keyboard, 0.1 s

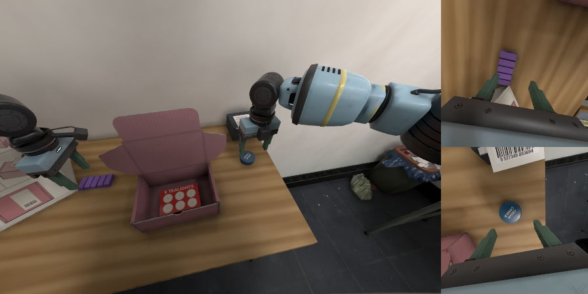R 116 372 355, 0 100 0, 97 0 24, 78. L -421 370 243, 1 100 -1, 17 -1 -99, 63. Base. Head -1 46. Camera 456, 0 72 70, 100 0 0

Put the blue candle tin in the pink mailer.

R> a3 f4 w3 L> a2 f4 w5
